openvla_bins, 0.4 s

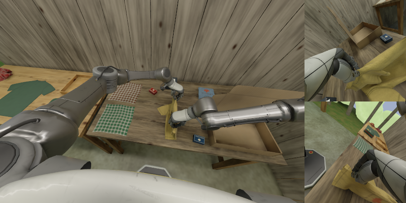R 147 154 630, 4 62 78, -99 -9 12, 0, tips 19 50 131, 20 64 135, 6 59 134, -11 57 131. L 179 -23 769, 4 62 79, -99 -9 11, 0, tips 18 -48 132, 25 -62 135, 6 -60 134, -11 -56 131. Base. Head 9 52. Camera 735, 0 -62 -79

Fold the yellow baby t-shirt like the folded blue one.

117 132 135 127 134 123 0 128 128 128 128 128 128 128 128 128 128 128 128 117 132 135 126 133 124 0 128 128 128 128 128 128 128 128 128 128 128 128 128 128 128 128 128
